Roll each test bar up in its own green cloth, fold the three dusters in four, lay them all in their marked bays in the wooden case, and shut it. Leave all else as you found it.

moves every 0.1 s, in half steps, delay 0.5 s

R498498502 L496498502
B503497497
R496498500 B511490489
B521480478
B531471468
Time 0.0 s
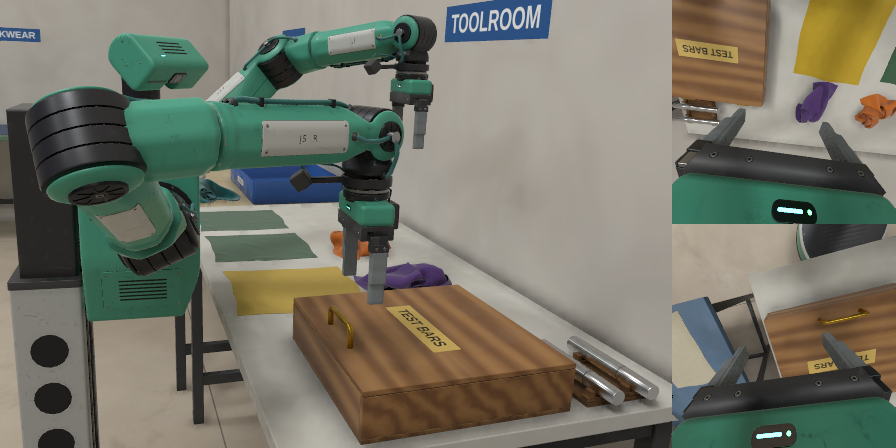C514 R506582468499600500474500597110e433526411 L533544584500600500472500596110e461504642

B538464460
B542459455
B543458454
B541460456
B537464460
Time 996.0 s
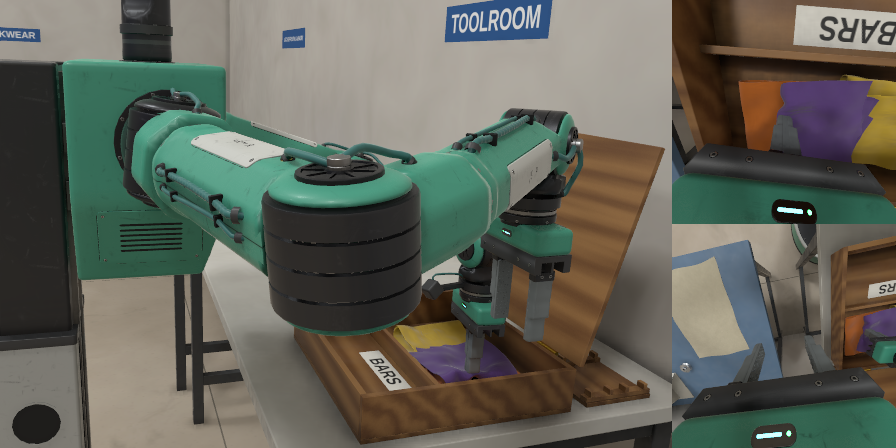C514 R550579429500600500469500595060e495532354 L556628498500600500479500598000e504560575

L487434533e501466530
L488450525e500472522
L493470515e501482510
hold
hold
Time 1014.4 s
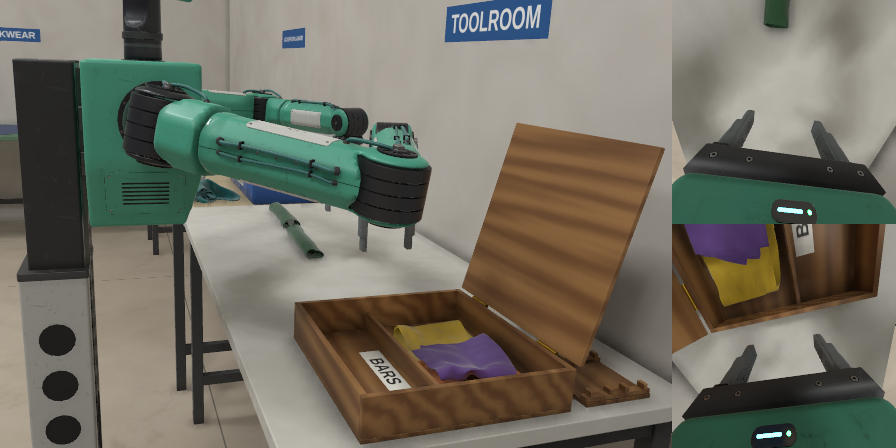C514 R521595568500600501404500473085e513545475 L503595651500600500596500527085e440539719

B500575500
B500574500
B500573500
B500571500
R498498498 B500569500
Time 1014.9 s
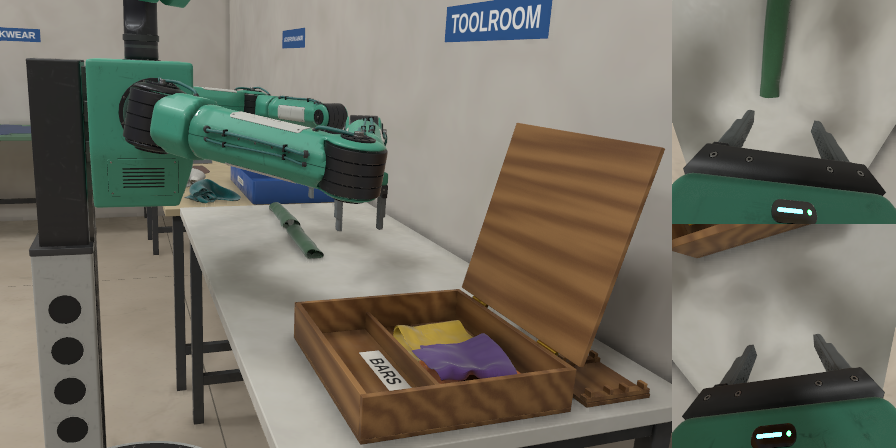C514 R509595606500600501404500473085e501545513 L491595689500600500596500527085e428539758

B500567499
B500564499
B500561500
B500558500
B500554500
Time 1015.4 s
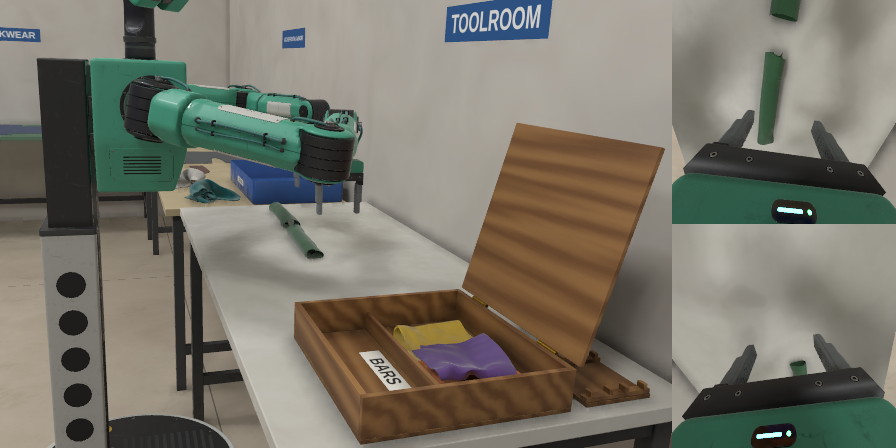C514 R497595644500600500404500474085e489545551 L480595727500600500596500527085e416539795

B500550500
B500546500
B500542500
B500537500
B500532500
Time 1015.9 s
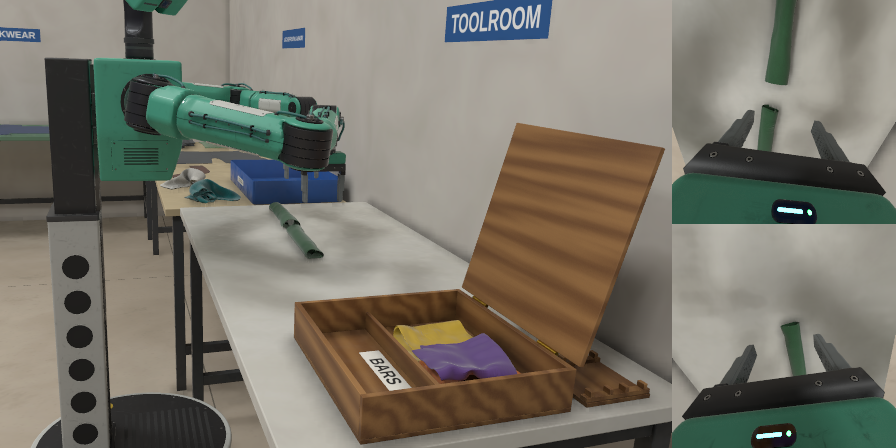C514 R487595677500600500404500474085e479544583 L470595759500600500596500526085e407539828

B500527500
B500522500
B500517500
B500512500
B500507500
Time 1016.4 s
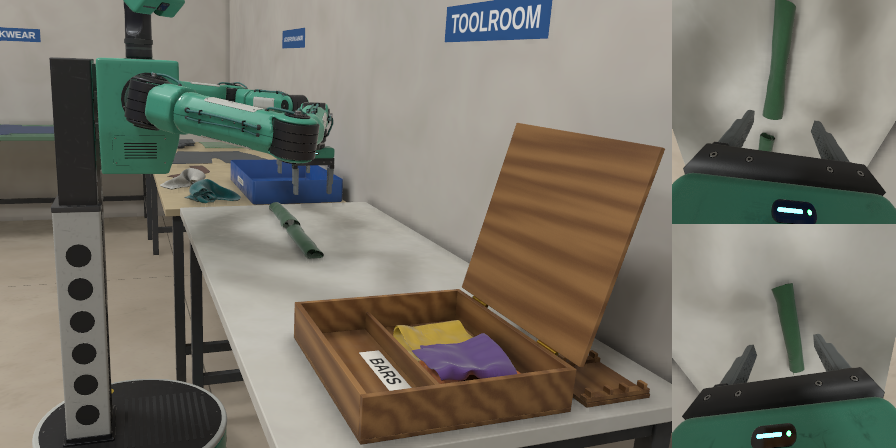C514 R480595700500600500404500474085e472544606 L462595782500600500596500526085e399539851

hold
hold
hold
hold
hold
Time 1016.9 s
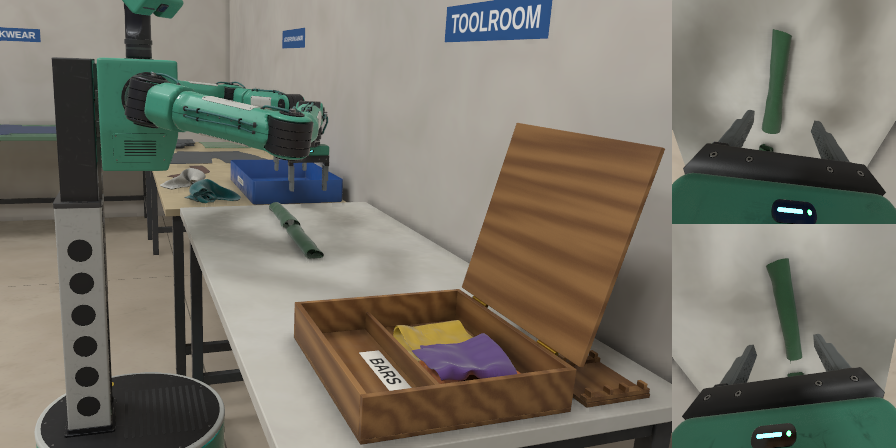C514 R477595710500600500404500474085e468544617 L459595793500600500596500526085e396539861

R496522498500500500497 L490524501500498500497
R493548495 L482550500
R491568493500498500500 L478570498500496500500
R489576493500498500496 L476578498500496500496
R491578493 L478582498
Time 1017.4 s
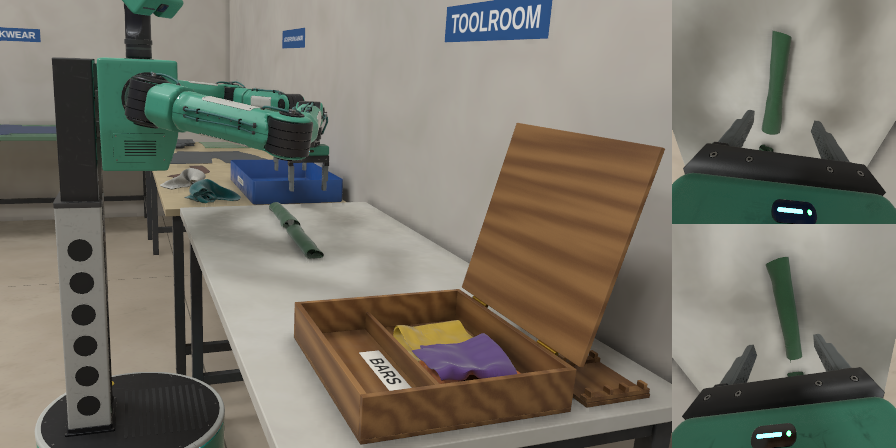C514 R477595710500600501404500474085e468544618 L459595793500600500596500526085e396539862

R493576495 L484578497500498498500
R496570496 L492572499e497532494
R498566498500500498496 L496566498500500500496e501524494
R498558500 L500556498500500500500
R498550500 L500548500
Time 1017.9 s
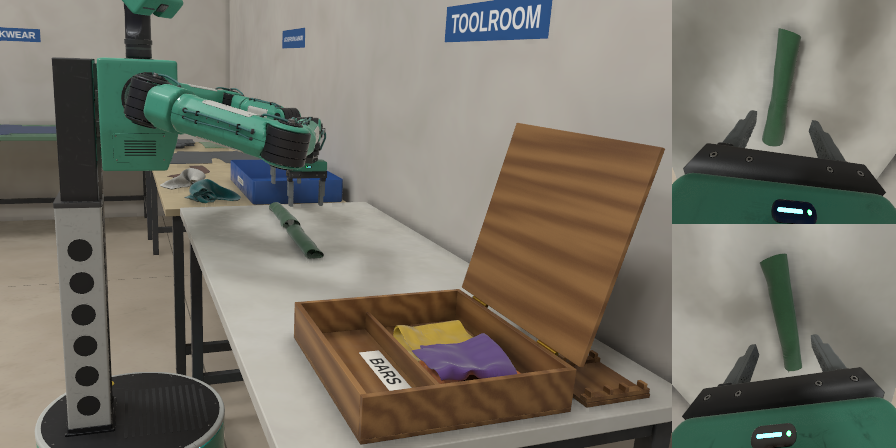C514 R475608709500600500404500473078e466551616 L455609793499600500596500529078e394546863

R498538498 L498536500
R498526498e501506506 L496528500
R498518500 L498520500
R500512500500500500497 L498514500500500500497
R498508500500500500497 L498506498500500500497
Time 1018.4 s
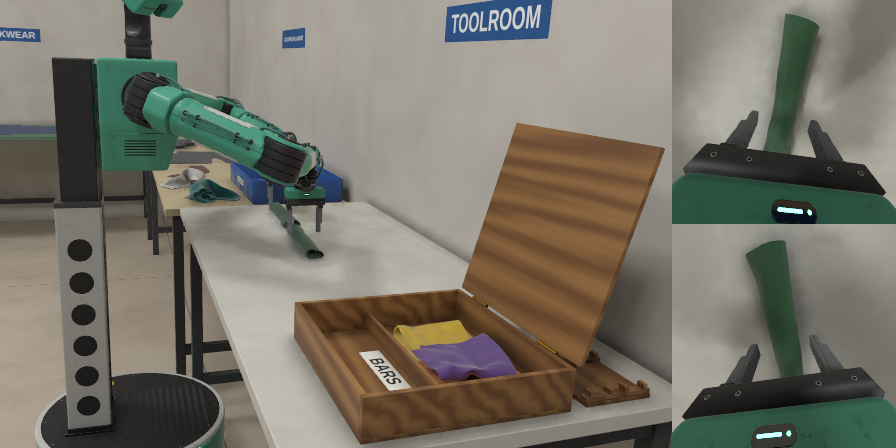C514 R474627709500600500404500473074e464559617 L453628793500600500596500530074e393554861

L500500498
hold
hold
L498498500
hold
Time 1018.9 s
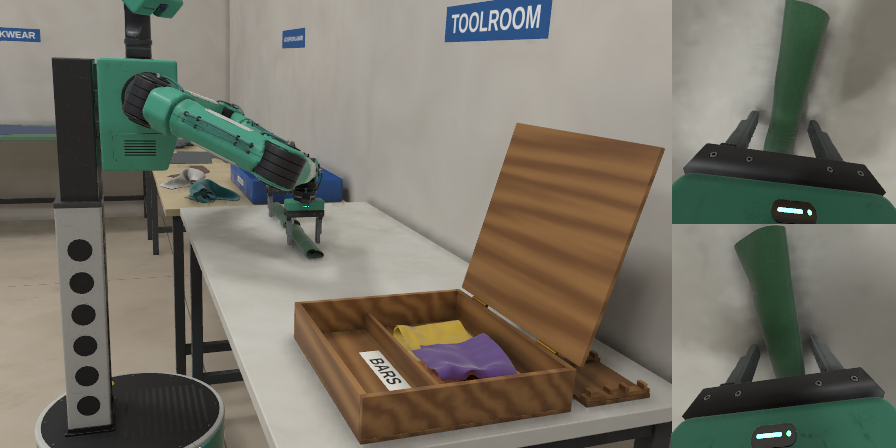C514 R474635709500600500404500473073e464562618 L453636793500600500595500530071e393558860

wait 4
R500496500
hold
hold
hold
R498500498500500500487 L498498500500500500487
hold
R498498500
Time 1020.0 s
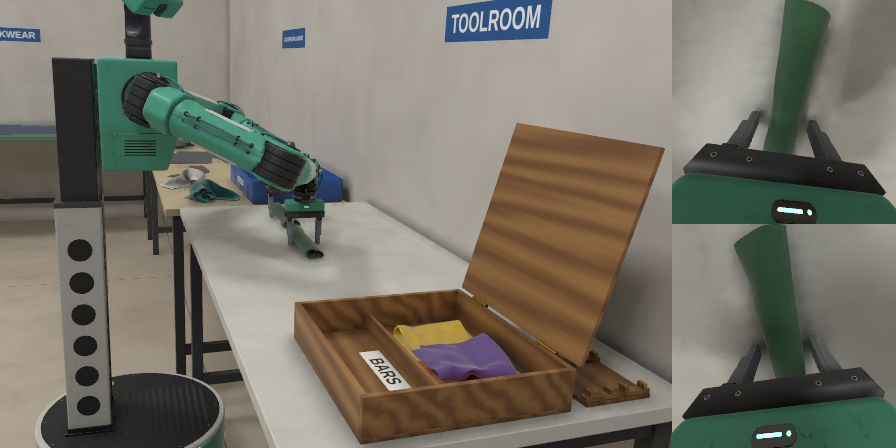C514 R475635709500600500404500473071e464562618 L453636793500600500595500530071e393558860

hold
R498498500500500500486 L498498498500500498486
hold
L498498500500500500500
hold
R498498498500500500493 L498498500500500500495
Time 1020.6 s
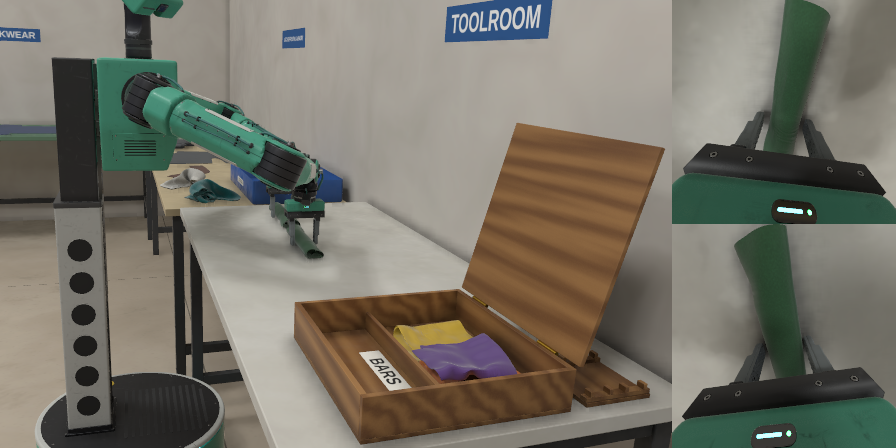C514 R475635709500600500404500473058e464562618 L453636793500600500595500530058e393558860

L498500498
R498498500
hold
L498498500
hold
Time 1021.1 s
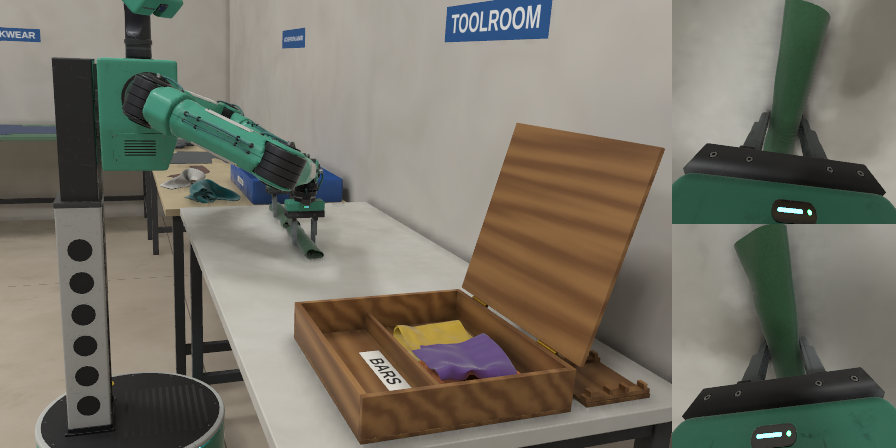C514 R475635709500600500404500473037e464562618 L453636793500600500595500530039e393558860

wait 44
R498498498500500500495 L498498498500500500493
hold
hold
hold
R498500500500500500494 L498500500500500500493
hold
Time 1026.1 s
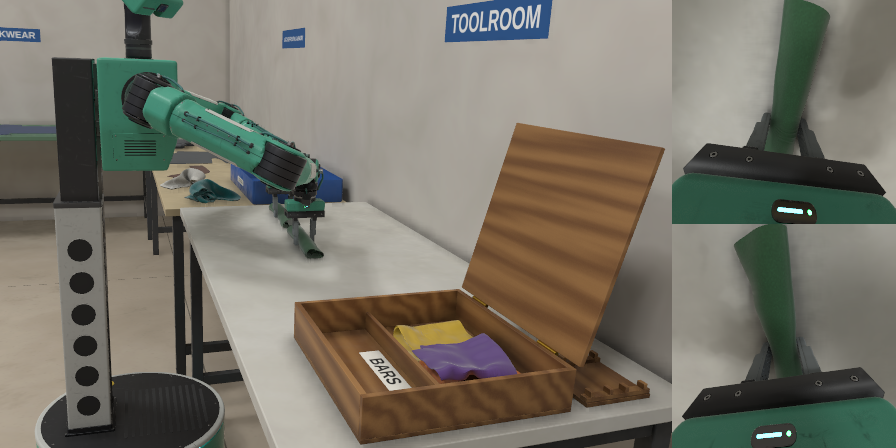C514 R475635709500600500404500473037e464562618 L453636793500600500595500530039e392558860

hold
hold
R498500500500498500490 L498500500500500500490
R498500500500498500490 L498500500500500500490
R496500500500500500490 L498502500500500500490
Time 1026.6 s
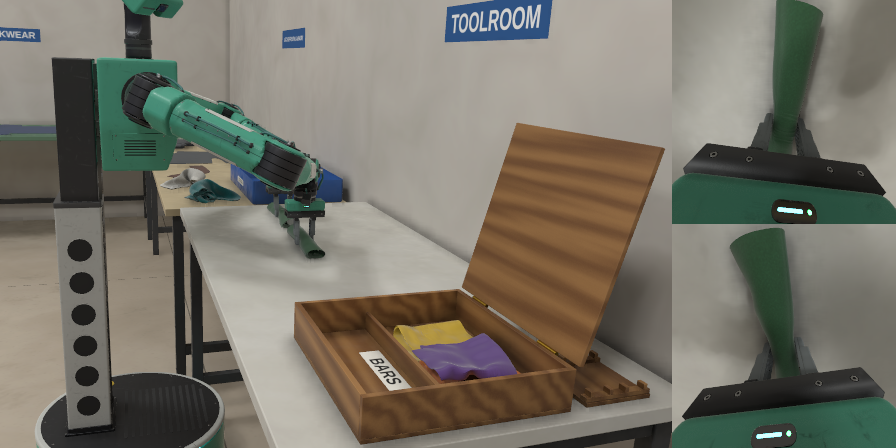C514 R475635709500600500404500473031e464562618 L453635793500600500595500530031e393558860

hold
hold
R498500500
hold
hold
R498492500 L498494500
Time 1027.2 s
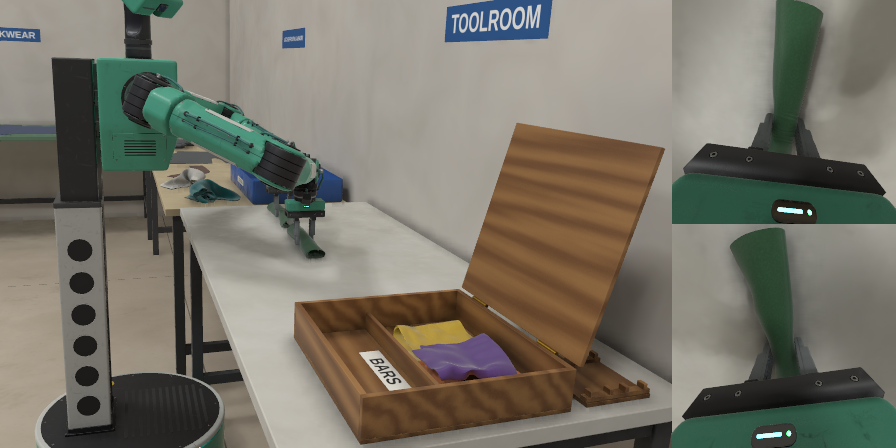C514 R475635709500600500404500473031e464562618 L453635793500600500595500530031e393558860

R498484500 L498486500
R498472500 L498472500
R498458500 L498460500
R496454500 L496454498
R496452500 L496454498
R498466500 L498466500
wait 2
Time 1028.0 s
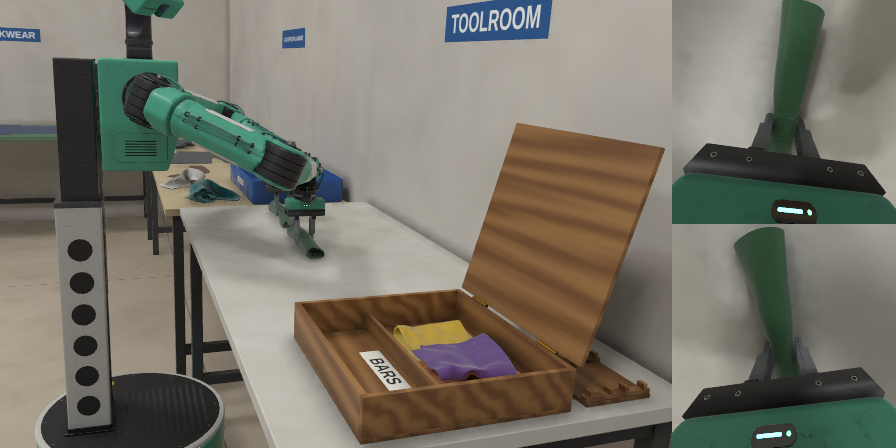C514 R475633709499600500404499473031e464561617 L453634793499600500595501530031e392557861

hold
hold
hold
hold
R496494498 L496492496
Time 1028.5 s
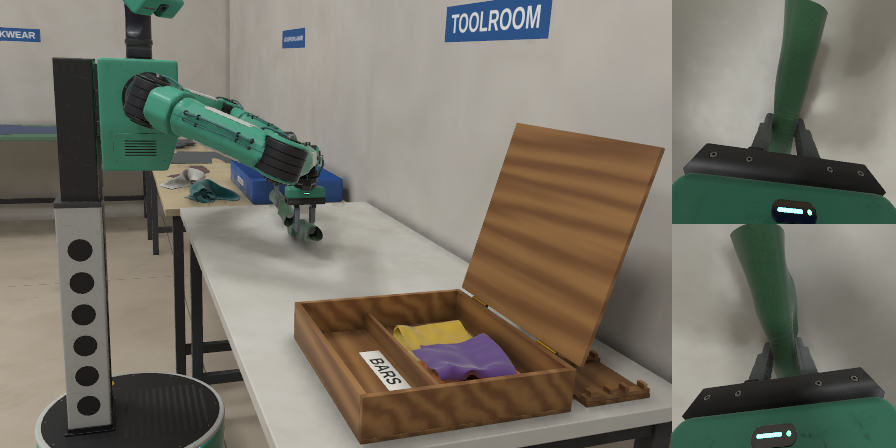C514 R475625709500600500404500473031e465558617 L453626793499600500595501530031e392554862

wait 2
L498494500
hold
R494482503502500500500 L496482500
R488464505 L492460501
R485446507 L490440503e497474508
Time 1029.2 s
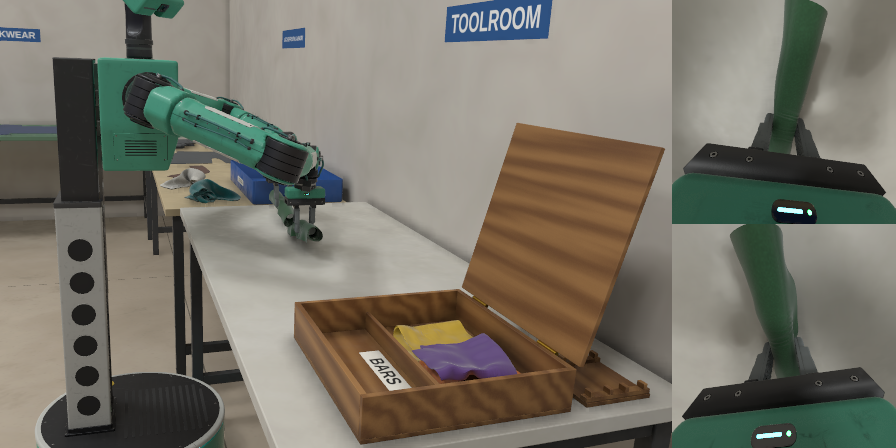C514 R475626709500600500404500473031e465558617 L453626793500600500595500530031e392554862

R481434510 L488426505e497464510
R479428512502498500500 L486420505e495462510
R479424512 L487414507e493462511
R479424512500498500500 L486416505e495462509
R479428512500498500500 L486420505
R481438510 L488428505
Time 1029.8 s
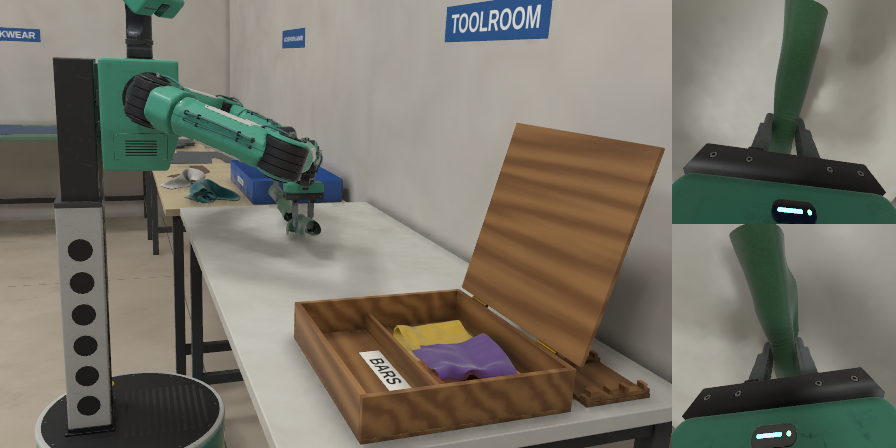C514 R473620710500600500404500473031e465556617 L452620793500600500595500530031e391551863

R485450507 L490442503
R488464503 L494460501
Re503490506
hold
hold
